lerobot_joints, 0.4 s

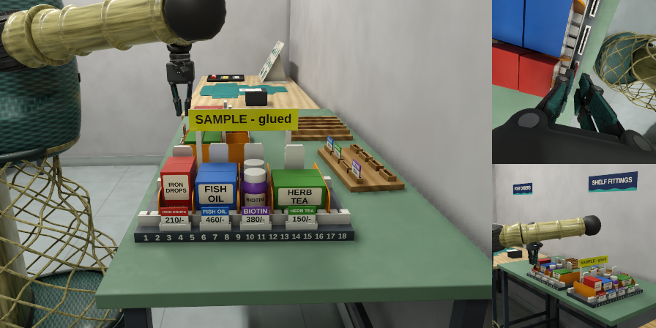R joints 102 50 79 137 -86 -83 16, 495 -120 115, 0 0 -100, -94 33 0, 13. Torso joints 607. Base. Camera 222 -1395 384, 33 88 -33, 93 -36 -1
{"j1.pos": 101.5, "j2.pos": 49.6, "j3.pos": 79.2, "j4.pos": 137.0, "j5.pos": -86.4, "j6.pos": -83.1, "j7.pos": 15.6, "grip.pos": 12, "t1.pos": 606.8, "forward.pos": 0.0, "left.pos": 0.0, "turn_left.pos": 0.0}

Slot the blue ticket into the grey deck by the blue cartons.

{"j1.pos": 104.9, "j2.pos": 49.7, "j3.pos": 82.2, "j4.pos": 136.4, "j5.pos": -80.7, "j6.pos": -85.5, "j7.pos": 14.8, "grip.pos": 12, "t1.pos": 607.7, "forward.pos": 0.0, "left.pos": 0.0, "turn_left.pos": 0.0}
